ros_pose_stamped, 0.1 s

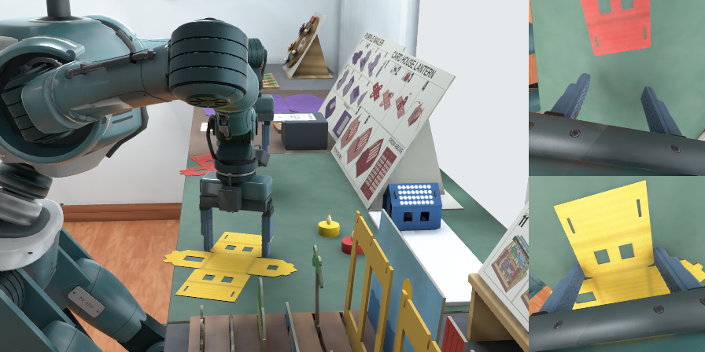R 319 -149 12, 0 0 -100, 95 -32 0, 89. L 350 192 77, -1 0 -100, 100 1 -1, 66. Base. Camera 295 -1165 462, 7 95 -31, 100 -7 0
right_pose: {position: {x: 0.3194, y: -0.1487, z: 0.0120}, orientation: {x: 0.811, y: 0.585, z: 0.000, w: 0.000}}
right_gripper: {position: 0.0892}
left_pose: {position: {x: 0.3503, y: 0.1921, z: 0.0775}, orientation: {x: -0.704, y: -0.710, z: 0.004, w: 0.001}}
left_gripper: {position: 0.0665}
base: {forward: 0.0000, left: 0.0000, turn_left: 0.000}

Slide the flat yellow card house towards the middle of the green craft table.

right_pose: {position: {x: 0.3204, y: -0.1487, z: 0.0200}, orientation: {x: 0.811, y: 0.585, z: 0.001, w: 0.002}}
right_gripper: {position: 0.0870}
left_pose: {position: {x: 0.3508, y: 0.1920, z: 0.0772}, orientation: {x: -0.704, y: -0.710, z: 0.004, w: 0.001}}
base: {forward: 0.0000, left: -0.0001, turn_left: 0.000}
